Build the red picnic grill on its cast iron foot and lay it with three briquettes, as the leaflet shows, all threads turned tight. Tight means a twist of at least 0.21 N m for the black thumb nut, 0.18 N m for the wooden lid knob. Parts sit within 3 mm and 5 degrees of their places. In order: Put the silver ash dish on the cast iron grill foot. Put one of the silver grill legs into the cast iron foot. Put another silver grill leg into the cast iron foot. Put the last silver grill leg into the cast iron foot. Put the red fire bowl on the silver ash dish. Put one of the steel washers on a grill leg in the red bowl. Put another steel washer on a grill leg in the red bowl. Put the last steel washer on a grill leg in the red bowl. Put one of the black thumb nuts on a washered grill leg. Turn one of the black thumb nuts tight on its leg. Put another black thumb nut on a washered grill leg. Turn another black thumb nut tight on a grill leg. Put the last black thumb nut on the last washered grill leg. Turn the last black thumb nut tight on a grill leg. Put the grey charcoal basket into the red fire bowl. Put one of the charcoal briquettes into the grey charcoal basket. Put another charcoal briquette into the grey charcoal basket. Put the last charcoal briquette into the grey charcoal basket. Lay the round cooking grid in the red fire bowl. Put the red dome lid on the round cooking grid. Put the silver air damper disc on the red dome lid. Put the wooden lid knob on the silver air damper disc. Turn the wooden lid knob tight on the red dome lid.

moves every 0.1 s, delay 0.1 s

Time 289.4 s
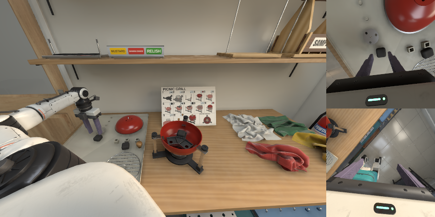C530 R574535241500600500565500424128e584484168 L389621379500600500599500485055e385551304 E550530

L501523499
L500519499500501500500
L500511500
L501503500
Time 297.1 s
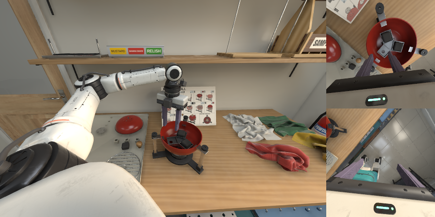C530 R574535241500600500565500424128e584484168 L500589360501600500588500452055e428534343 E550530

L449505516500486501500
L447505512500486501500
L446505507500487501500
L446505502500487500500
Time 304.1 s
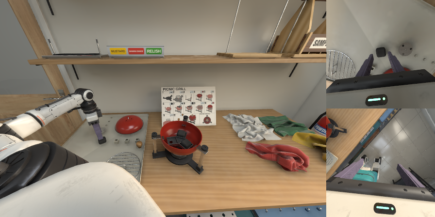C530 R574535241500600500565500424128e584484168 L399619373500600500445500583055e384555300 E550530

L500511500
L500521501
L500523502
L501520501500500500483
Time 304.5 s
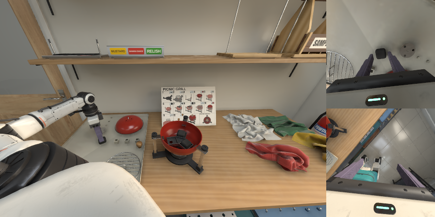C530 R574535241500600500565500424128e584484168 L399626374500600500445500583055e384555300 E550530

L500511500e501505500
hold
L500500500
hold
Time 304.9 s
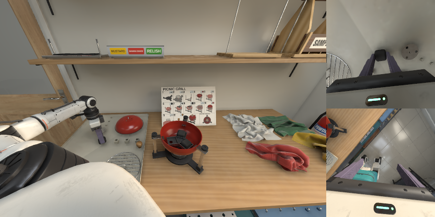C530 R574535241500600500565500424128e584484168 L399629374500600500445500583042e384556300 E550530

hold
L500498500500500500495
L500489500500501500500
L502478499500505500500
L511468498500512500500
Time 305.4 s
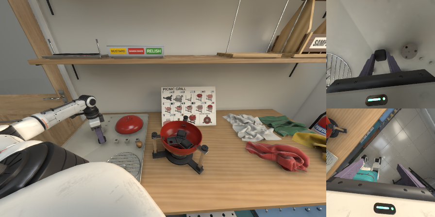C530 R574534241500600500565500424128e584484168 L399625374500600500446500584042e384555300 E550530

L522463496500519500500
L535468493500521500500e502496506
L544476491499521500500e505499511
L549480491499521500500
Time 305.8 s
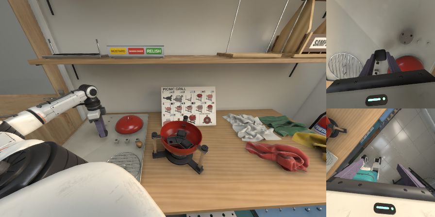C530 R574535241500600500565500424128e584484168 L411611372500600501472499596042e385553303 E550530

L549481491499520500500
L549481490499520499500
L549482490500520499500
L549482491500520499500
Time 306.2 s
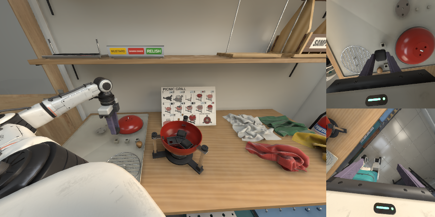C530 R574535241500600500565500424128e584484168 L433602368500600500503500600042e389550311 E550530

L549481491499520499500
L549481490499520500500
L548481491500520500500
L549481491500520499500
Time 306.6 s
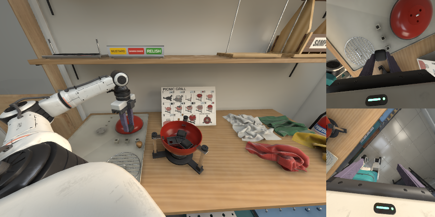C530 R574535241500600500565500424128e584484168 L456594364499600500534500594042e398545323 E550530

L549481490500520499500
L548481491500520500500
L549482491500520500500
L550484491500521499500e537481521
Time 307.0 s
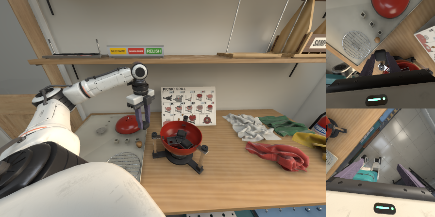C530 R574535241500600500565500424128e584484168 L477585360499600500562500579042e413538336 E550530

L550488490500523499500e539482519
L548500491500526499500e538488516
L544517491499529500500e533492512
L534531494500527499500e524500508
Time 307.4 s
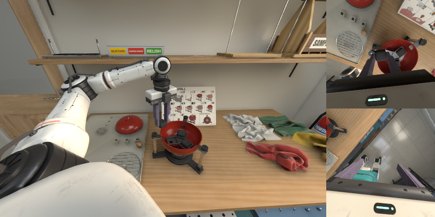C530 R574535241500600500565500424128e584484168 L499583356499600500587501550042e430532343 E550530

L522538497500523499500
L511534498500517499500
L505524499500510499500
L501512500
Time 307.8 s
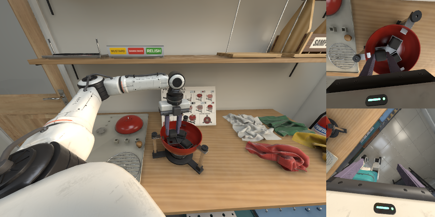C530 R574534241500600500565500424128e584484168 L508598354499600500598501520042e434535345 E550530

L500503500500501500500
hold
hold
hold
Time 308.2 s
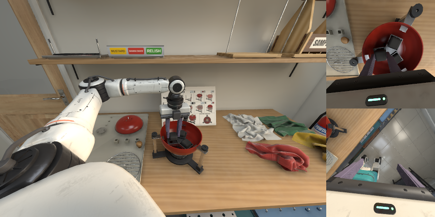C530 R574534241500600500565500424128e584484168 L508600354500600500598500518042e434535345 E550530

L499502500
L499504500
L499506500
L499506500
L499505500
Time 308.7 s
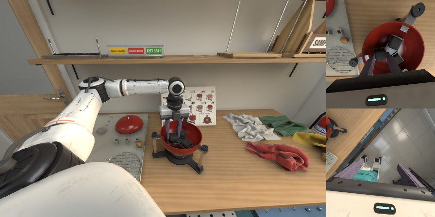C530 R574534241500600500565500424128e584484168 L508601354500600500598500518042e434536345 E550530

L500505500
L500506500
L500506500
L500505500
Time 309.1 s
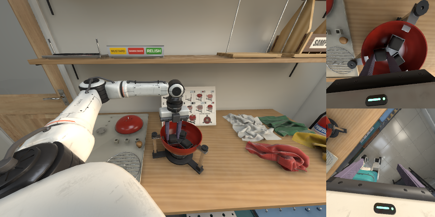C530 R574534241500600500565500424128e584484168 L508604354500600500598500518042e434537345 E550530

L500505500
L500504500
hold
hold
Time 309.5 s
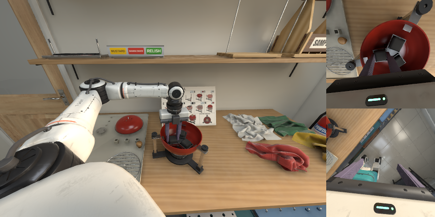C530 R574534241500600500565500424128e584484168 L508606354500600500598500518042e434537345 E550530

L500501500500501500510
hold
L500500500500500500500
hold
hold
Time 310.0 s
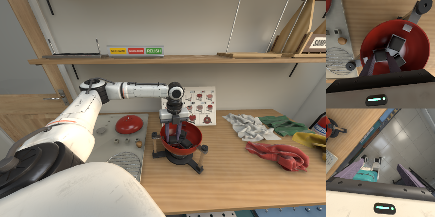C530 R574534241500600500565500424128e584484168 L508606354500600500598500517052e434537345 E550530

hold
L500496500
L500487500
L498475499
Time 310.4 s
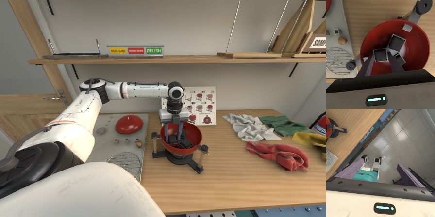C530 R574534241500600500565500424128e584484168 L508604354500600500598500517052e434536345 E550530

L492463497500501500500
L482461494500502500519
L469470489500502500500
L458482485500502500500
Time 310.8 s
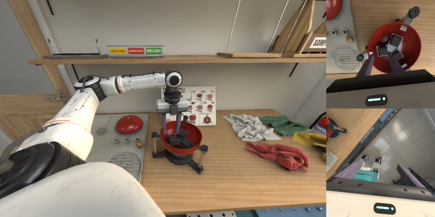C530 R574534241500600500565500424128e584484168 L502589352500600500599500516052e426534342 E550530

L452493483
L450500482499501501500
L451501482499502501500
L451502482
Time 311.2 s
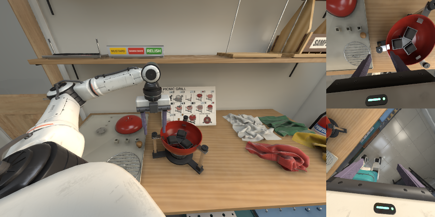C530 R574534241500600500565500424128e584484168 L481586344500600500599500513071e407540332 E550530

L450506482500502501500e461521464
L452512482
L456520484499502500500e463517452
L460529486e466503447
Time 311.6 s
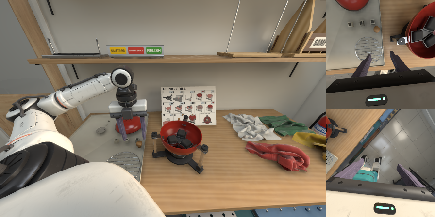C530 R574534241500600500565500424128e584484168 L460590336501600501599499511071e390549312 E550530

L466537488500502501500e473492449
L474541491500502501500
L482543494500502500500
L489541496
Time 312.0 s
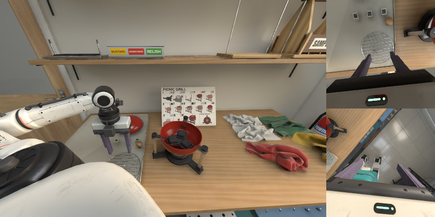C530 R574535241500600500565500424128e584484168 L446608331500600500600500508071e380547293 E550530

L494531497e498499492
L497519499e500502497
L499508500500500500500
hold
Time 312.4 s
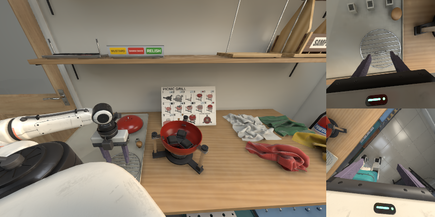C530 R574535241500600500565500424128e584484168 L444620330500600500600500507071e380547291 E550530

hold
hold
L501510500500501500500
L501520500
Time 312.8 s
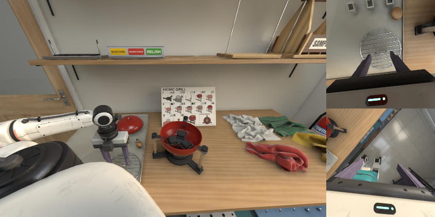C530 R574535241500600500565500424128e584484168 L444620330500600500600500506071e380547291 E550530

L500522501
L500519501e502501505
L500511500e502503503
L500503500
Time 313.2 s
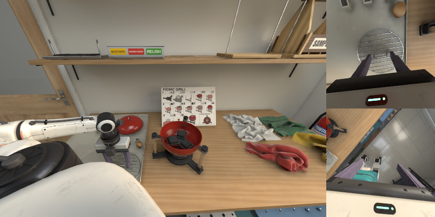C530 R574535241500600500565500424128e584484168 L444629330500600499600500506071e380546293 E550530

L500500500501501500500
L500500500500501500472
hold
hold
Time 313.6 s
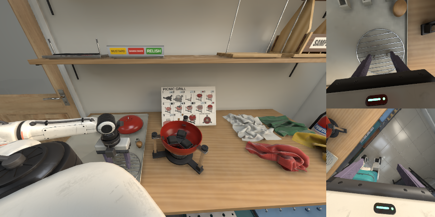C530 R574534241500600500565500424128e584484168 L444629330500600500600500505071e380546293 E550530

hold
hold
hold
L500498500
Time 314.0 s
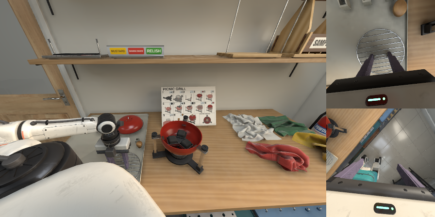C530 R574534241500600500565500424128e584484168 L444629330500600500600500505054e380546293 E550530

L500489500
L500476499500501500500
L500462499500503500500e498503493
L501451500500504500500e499504497
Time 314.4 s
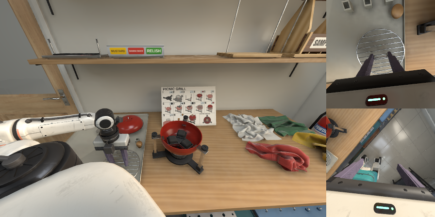C530 R574535241500600500565500424128e584484168 L444619330500600500600500503054e380547291 E550530

L501447501500504500500e501502504
L502446501500505501500e502498511
L509447503500506501500
L518451506500507500500
